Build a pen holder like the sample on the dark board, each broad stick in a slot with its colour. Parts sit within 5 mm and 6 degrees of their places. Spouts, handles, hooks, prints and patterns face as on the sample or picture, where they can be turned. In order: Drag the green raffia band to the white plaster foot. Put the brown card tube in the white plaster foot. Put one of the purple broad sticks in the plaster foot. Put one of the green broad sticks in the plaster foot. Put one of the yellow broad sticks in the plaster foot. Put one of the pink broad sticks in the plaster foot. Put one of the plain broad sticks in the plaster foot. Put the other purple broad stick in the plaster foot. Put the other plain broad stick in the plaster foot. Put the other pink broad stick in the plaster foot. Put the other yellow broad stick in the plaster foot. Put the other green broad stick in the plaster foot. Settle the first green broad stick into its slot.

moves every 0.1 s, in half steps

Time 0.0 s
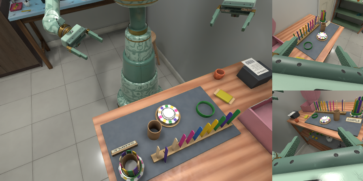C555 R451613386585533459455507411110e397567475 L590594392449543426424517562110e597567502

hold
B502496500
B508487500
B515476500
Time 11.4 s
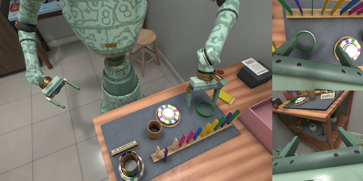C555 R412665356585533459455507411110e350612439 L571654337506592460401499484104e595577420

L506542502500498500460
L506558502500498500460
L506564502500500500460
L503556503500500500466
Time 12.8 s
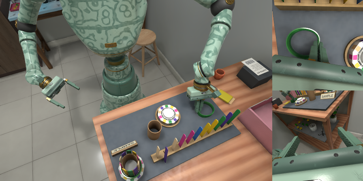C555 R412665356585533459455507411110e350612439 L572671338506592461401499483001e591585417

L500498500
L500500500500500500506
L500488500
L499464502
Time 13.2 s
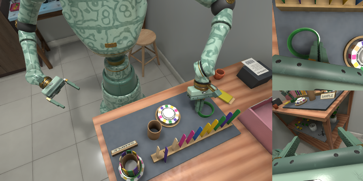C555 R412665356585533459455507411110e350612439 L572669338506592461401499483004e591585417

L497440501501500498497
L493426502e517460506
L475432499500500500505
L449462494
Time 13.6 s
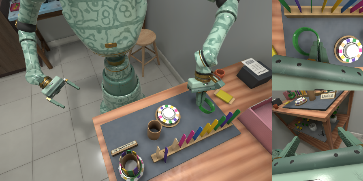C555 R412665356585533459455507411110e350612439 L568655338507592461401500483004e594578419

L460488493500500500497
hold
L500500500500500500505
L500500500500500500506
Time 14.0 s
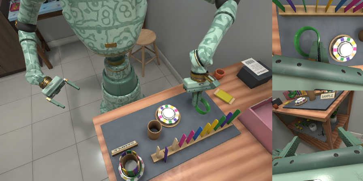C555 R412665356585533459455507411110e350612439 L565655337507592461401500483005e593579417

hold
L500498500500500500497
hold
L500500500500500500506
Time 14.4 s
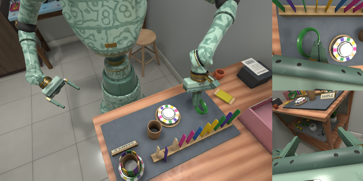C555 R412665356585533459455507411110e350612439 L565655337507592461401500483000e593579417

hold
hold
L499498502500500500497
hold
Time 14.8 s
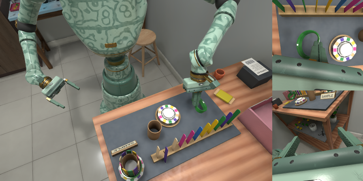C555 R412665356585533459455507411110e350612439 L564655337507592461401500483000e593579417

L500500500500500500506
L500500500
hold
L500498500500500500497
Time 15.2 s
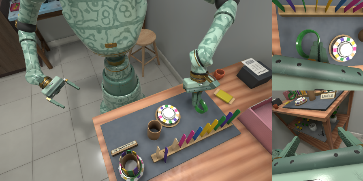C555 R412665356585533459455507411110e350612439 L564655337507592461401500483002e593579417

hold
L500500500500500500506
hold
hold
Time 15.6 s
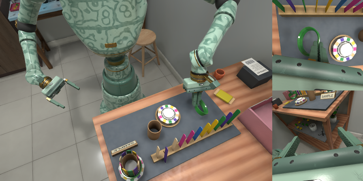C555 R412665356585533459455507411110e350612439 L564655337507592461401500483003e593579416

L499498502500500500497
hold
L500500500500500500505
hold
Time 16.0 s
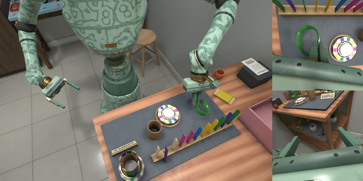C555 R412665356585533459455507411110e350612439 L564655337507592461401500483004e593579416

hold
L500498500500500500497
hold
L500498500500500500506
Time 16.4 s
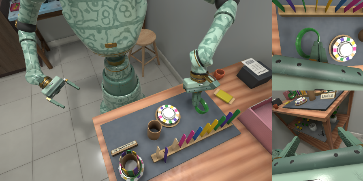C555 R412665356585533459455507411110e350612439 L564655337507592461401500483001e593579416

hold
hold
L499500502498500499497
hold
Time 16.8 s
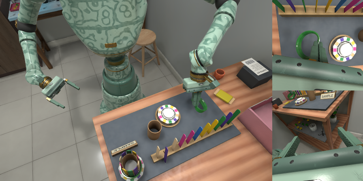C555 R412665356585533459455507411110e350612439 L564655337507592461401500483000e593579417

L502500501500500500505
hold
L500498500
hold
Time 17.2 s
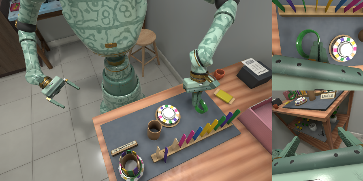C555 R412665356585533459455507411110e350612439 L564655337507592461401500483003e593579417

hold
hold
hold
hold
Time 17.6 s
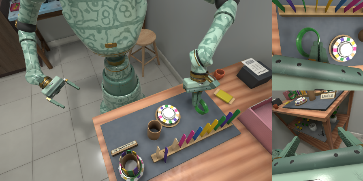C555 R412665356585533459455507411110e350612439 L564655337507592461401500483003e593579417

hold
hold
hold
hold
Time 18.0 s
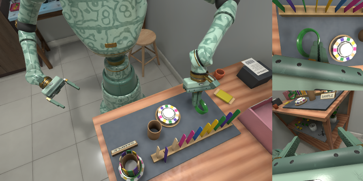C555 R412665356585533459455507411110e350612439 L564655337507592461401500483003e593579417

hold
hold
hold
hold
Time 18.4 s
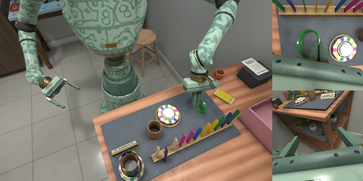C555 R412665356585533459455507411110e350612439 L564655337507592461401500483003e593579417

hold
hold
hold
L478496496
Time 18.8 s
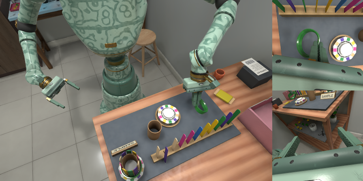C555 R412665356585533459455507411110e350612439 L564655337507592461401500483003e593579417

L453494493
L437494491
L430492489
L428492488
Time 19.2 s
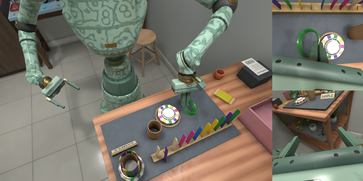C555 R412665356585533459455507411110e350612439 L550653334507592461401500483003e590582410

L425492489
L427498490
L431508489
L447522493e470516465
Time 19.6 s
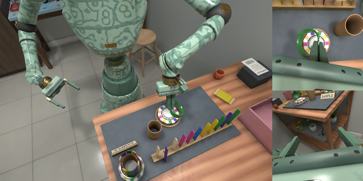C555 R412665356585533459455507411110e350612439 L534654332507592461401500483003e582587401

L462534494e475506469
L472536496e480502473
L479532499e484500479
L485524499e487500484
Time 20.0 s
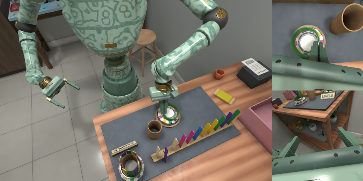C555 R412665356585533459455507411110e350612439 L528662331507592461401500483003e578588395

L486516497e488500487
L492508499e494500493
L497502501
hold
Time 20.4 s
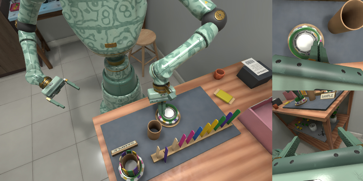C555 R412665356585533459455507411110e350612439 L527664331507592461401500483003e576588393

hold
L500500500500500500529
hold
hold
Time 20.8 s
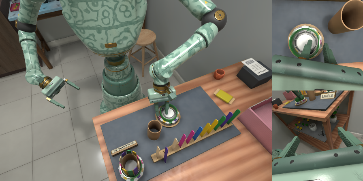C555 R412665356585533459455507411110e350612439 L527664331507592461401500483032e576588393

hold
L499494502
L499468502
L500440500
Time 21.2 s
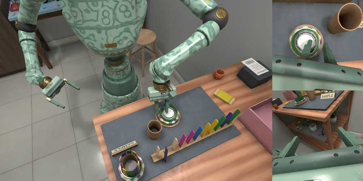C555 R412665356585533459455507411110e350612439 L527659331507592461401500483032e577586393

L500430500
L497432497
L477446470502508501500
L456462441502514501500
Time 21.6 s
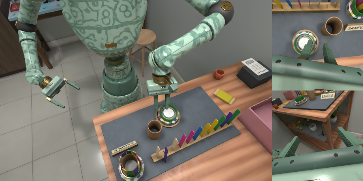C555 R412665356585533459455507411110e350612439 L524646326505592461401500487032e578580390

L443482425500516500500
L442500427500518500500
L452508441500518500500
L465506457497516501500
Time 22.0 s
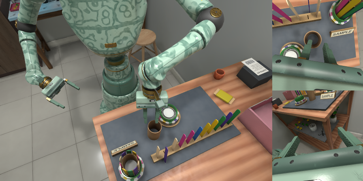C555 R412665356585533459455507411110e350612439 L512646311500592461400500500032e566580380

L483504477497510501500
L496502494
hold
hold
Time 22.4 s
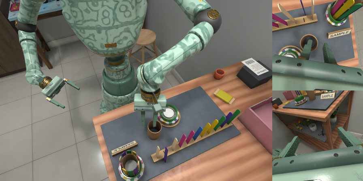C555 R412665356585533459455507411110e350612439 L511646309498592461400499503032e563581378

L499522502500502500500
L499542502
L499546502
L500536500
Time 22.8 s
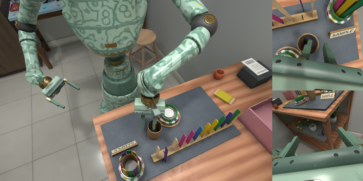C555 R412665356585533459455507411110e350612439 L511655309498592461400499504032e562585379

L500520500
L502504501
hold
hold
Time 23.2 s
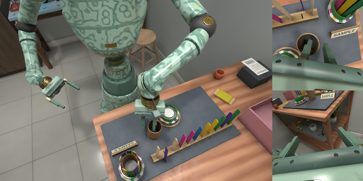C555 R412665356585533459455507411110e350612439 L511656309498592461400499504032e561586379

L499500502501500498474
hold
L500498500500500500500
hold
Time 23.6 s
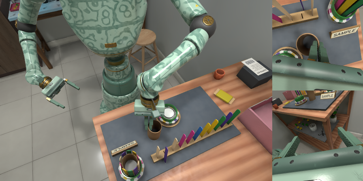C555 R412665356585533459455507411110e350612439 L511656309498592461400500504005e561586379

hold
hold
L500482500
L500464500
L504448506500494500500
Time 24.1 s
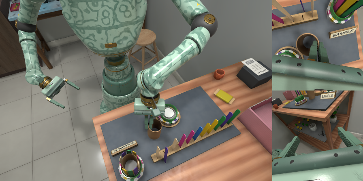C555 R412665356585533459455507411110e350612439 L511652309498592461400500504005e562584379

L510440512500488500500e520462497
L525450524500482500500
L537466539502478501500
L545484551502484501500
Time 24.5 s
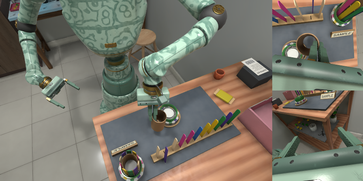C555 R412665356585533459455507411110e350612439 L516642315503592461400500491005e568578381

L549498557500492500500
L549504557
L544506553
L534508541
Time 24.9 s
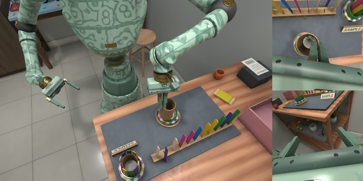C555 R412665356585533459455507411110e350612439 L526642327504592461401499488005e579577391

L524506528
L513504516
hold
hold
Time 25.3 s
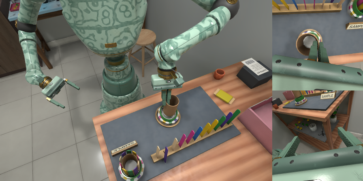C555 R412665356585533459455507411110e350612439 L529643331504592461401500488005e582577394

hold
L500500500
L500504500
L498508499501500498500
L498508499
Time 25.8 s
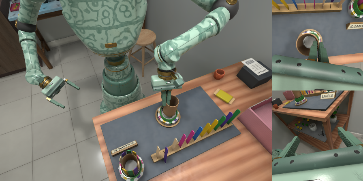C555 R412665356585533459455507411110e350612439 L529644331505592461401500488005e582577394

L500506500
L500506500
L500508500
L500510500
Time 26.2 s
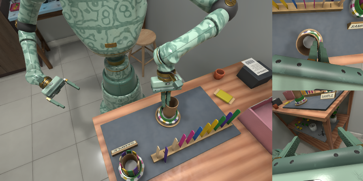C555 R412665356585533459455507411110e350612439 L529646331505592462401501488005e581578394

L500508500
L499508502
L499510502
L502510501
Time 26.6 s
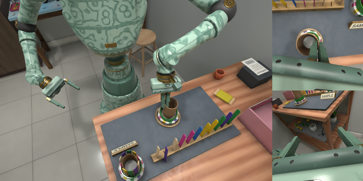C555 R412665356585533459455507411110e350612439 L529648331505592462401501488005e581579394

L500508500
L500508500
hold
L499502502
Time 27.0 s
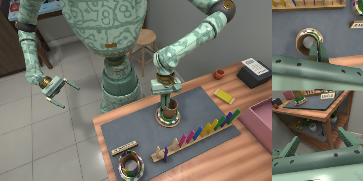C555 R412665356585533459455507411110e350612439 L529650331505592462401501488005e581580394

hold
hold
L500502500500500500520
hold
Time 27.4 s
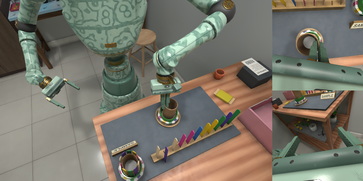C555 R412665356585533459455507411110e350612439 L529650331505592461401501488011e581580394

hold
hold
L499492502
L502462501500496500500
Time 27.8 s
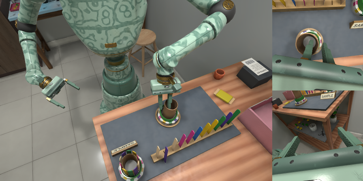C555 R412665356585533459455507411110e350612439 L529649331505592461401501488025e581580394

L500434494497494501500
L497436463494492500500
L493456429494490498500
L489476410494488498500
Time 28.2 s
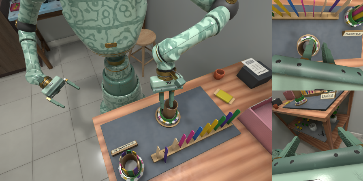C555 R412665356585533459455507411110e350612439 L529637323508591459402500482025e579575389

L489486404494488498500e449494447
L490494407494490498500e444494449
L490498408492490499500e442488450
L489500410492490499500e438490453
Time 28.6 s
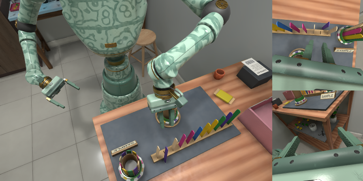C555 R412665356585533459455507411110e350612439 L526636302513589456404500473025e566574378

L491502415493490497500e436490459
L495502434493488497500e444492468
L497500456492490499500e461492479
L498500478494494500500
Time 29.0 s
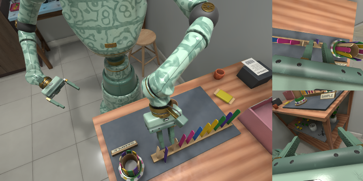C555 R412665355585533459455507411110e350612439 L525637287518587453406500465025e554572370

hold
hold
hold
L500500500500500500489
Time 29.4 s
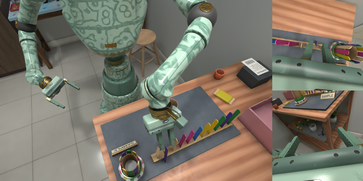C555 R412665356585533459455507411110e350612439 L525636286518586452407500464025e553572370

hold
hold
hold
L501508503
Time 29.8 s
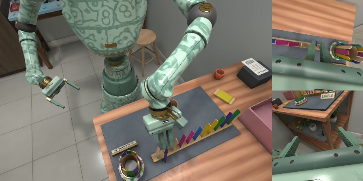C555 R412665356585533459455507411110e350612439 L525637286518586452407500464014e553572370

L500526506500498500500
L500536504
L500536500
L501526498e492508499
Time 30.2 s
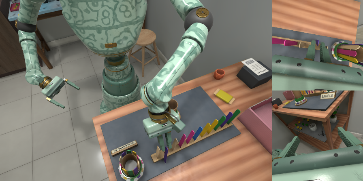C555 R412665356585533459455507411110e350612439 L525644286519586453407500463014e552575370

hold
hold
hold
hold
L500500500499500502486
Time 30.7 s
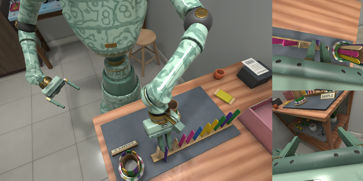C555 R412665356585533459455507411110e350612439 L525645286519586452407500463014e551575370

hold
hold
hold
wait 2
L500478504501502498500
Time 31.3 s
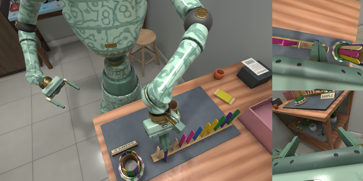C555 R412665356585533459455507411110e350612439 L525645286518586452407499464000e551576370

L499438508501510498500
L494428521503520499500
L486452544504530500500
L481478555504534500500
